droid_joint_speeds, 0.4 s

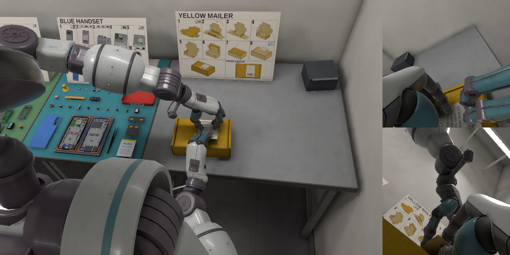R joints -5 29 -20 125 82 42 -77, 527 -227 93, 91 -18 -37, 38 2 92, 0, tips 21 50 152, 29 66 154, 6 66 154. L joints 109 14 -111 101 68 -34 25, 588 -229 89, 0 0 -100, -29 96 0, 30, tips 22 -33 153, 30 -83 154, 6 -84 154. Torso joints 496. Base. Camera -84 -364 986, 58 17 -79, 16 -98 -10

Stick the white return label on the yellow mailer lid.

[0.00, 0.00, 0.00, 0.00, 0.00, 0.00, 0.00, 1.00, 0.000, 0.000, 0.000, 0.000, 0.000, 0.000, 0.000, 0.000, 0.000, -0.03, -0.01, -0.01, -0.03, -0.02, 0.01, -0.01, 0.89, 0.001, -0.017, -0.001, 0.000, 0.009, -0.003, 0.000, 0.008, 0.000, 0.000, 0.000, 0.000, 0.000]
